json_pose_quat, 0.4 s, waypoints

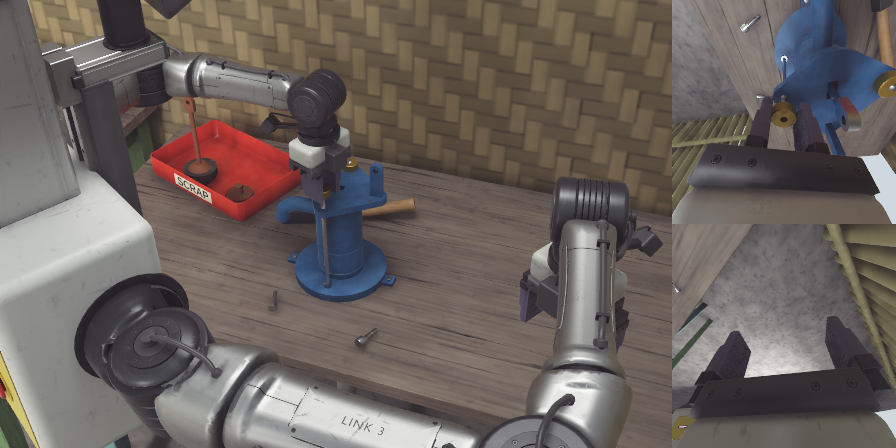R 461 -401 357, 0 0 -100, 0 -100 0, 94. L 511 152 241, -1 1 -100, 99 15 -1, 29. Base. Camera -169 -809 1083, 47 63 -62, 79 -62 -4
{"right": {"position": [0.461, -0.401, 0.357], "rotation": [0.001, 1.000, 0.000, 0.000], "gripper": 0.094}, "left": {"position": [0.511, 0.152, 0.241], "rotation": [0.004, -0.653, -0.757, 0.000], "gripper": 0.029}, "base": [0.000, 0.000, 0.000]}

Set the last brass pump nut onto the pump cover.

{"left": {"position": [0.511, 0.153, 0.239], "rotation": [0.003, -0.654, -0.756, -0.001], "gripper": 0.019}}
